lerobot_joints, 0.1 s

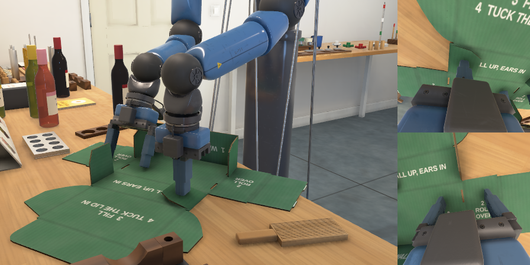R joints -12 -3 90 -6 -60 13, 505 -146 20, 46 1 -89, 1 -100 0, 94. L joints -18 34 42 0 -76 18, 587 52 24, 0 0 -100, 0 -100 0, 0. Torso joints 771. Base. Camera 1227 413 371, -85 -43 -30, -46 89 0
{"right_j1.pos": -11.8, "right_j2.pos": -3.3, "right_j3.pos": 90.1, "right_j4.pos": -5.9, "right_j5.pos": -60.0, "right_j6.pos": 13.0, "right_grip.pos": 100, "left_j1.pos": -17.9, "left_j2.pos": 34.3, "left_j3.pos": 41.9, "left_j4.pos": 0.0, "left_j5.pos": -76.3, "left_j6.pos": 17.8, "left_grip.pos": 0, "t1.pos": 771.2, "forward.pos": 0.0, "left.pos": 0.0, "turn_left.pos": 0.0}

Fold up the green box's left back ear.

{"right_j1.pos": -11.6, "right_j2.pos": -2.7, "right_j3.pos": 87.1, "right_j4.pos": -5.8, "right_j5.pos": -58.1, "right_j6.pos": 12.8, "right_grip.pos": 100, "left_j1.pos": -17.9, "left_j2.pos": 35.9, "left_j3.pos": 38.3, "left_j4.pos": 0.1, "left_j5.pos": -74.3, "left_j6.pos": 17.7, "left_grip.pos": 0, "t1.pos": 770.1, "forward.pos": 0.0, "left.pos": 0.0, "turn_left.pos": 0.0}
